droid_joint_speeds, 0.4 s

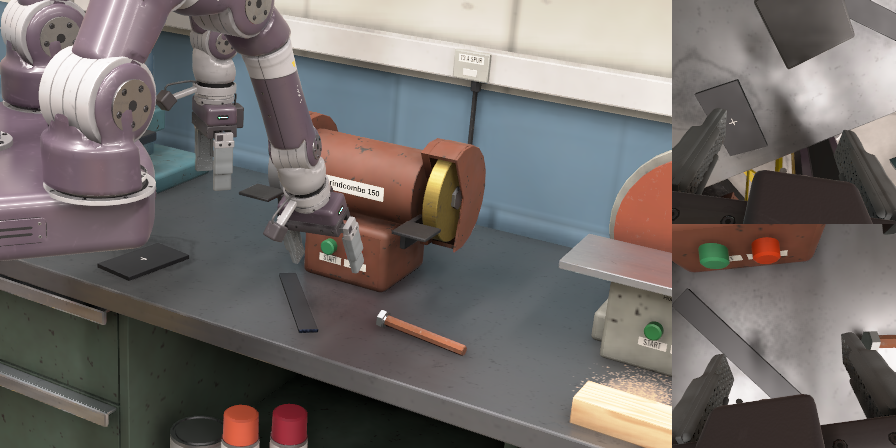R joints -32 28 68 58 -21 0 10, 463 62 94, 36 23 -90, 66 -75 8, 94. L joints 13 10 44 112 0 15 -13, 331 250 182, 0 0 -100, 0 -100 0, 94. Torso joints 893. Camera -180 -1440 768, 37 86 -35, 92 -38 6

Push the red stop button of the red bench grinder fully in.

[0.00, -0.04, 0.04, 0.00, 0.00, 0.00, 0.00, 0.00, 0.00, -0.01, 0.00, 0.01, 0.00, -0.01, 0.00, 0.00, 0.000]
